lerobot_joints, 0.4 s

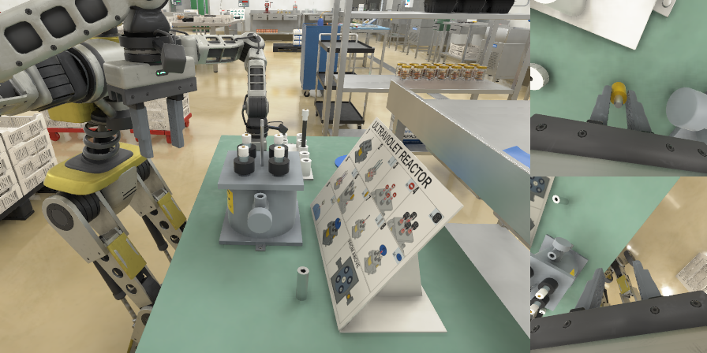R joints 109 70 -81 114 -72 112 73, 356 -310 332, 0 0 -100, -42 -91 0, 43. L joints 91 56 -123 123 -108 63 -86, 329 226 34, 0 0 -100, 39 -92 0, 23. Torso joints 373. Base. Camera 641 -725 523, -26 85 -45, 96 29 1
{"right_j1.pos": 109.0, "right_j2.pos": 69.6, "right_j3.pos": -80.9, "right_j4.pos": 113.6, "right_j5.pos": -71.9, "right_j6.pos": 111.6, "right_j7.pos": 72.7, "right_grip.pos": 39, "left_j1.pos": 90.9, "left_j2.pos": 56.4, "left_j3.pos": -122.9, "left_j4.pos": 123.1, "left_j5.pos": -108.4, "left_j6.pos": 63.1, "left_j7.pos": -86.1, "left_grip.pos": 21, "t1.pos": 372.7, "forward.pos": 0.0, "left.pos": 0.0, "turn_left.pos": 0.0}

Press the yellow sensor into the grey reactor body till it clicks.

{"right_j1.pos": 122.0, "right_j2.pos": 62.3, "right_j3.pos": -87.6, "right_j4.pos": 106.2, "right_j5.pos": -65.1, "right_j6.pos": 114.6, "right_j7.pos": 44.3, "right_grip.pos": 39, "left_j1.pos": 99.6, "left_j2.pos": 59.5, "left_j3.pos": -117.7, "left_j4.pos": 128.6, "left_j5.pos": -98.7, "left_j6.pos": 71.7, "left_j7.pos": -79.3, "left_grip.pos": 12, "t1.pos": 372.1, "forward.pos": 0.0, "left.pos": 0.0, "turn_left.pos": 0.0}
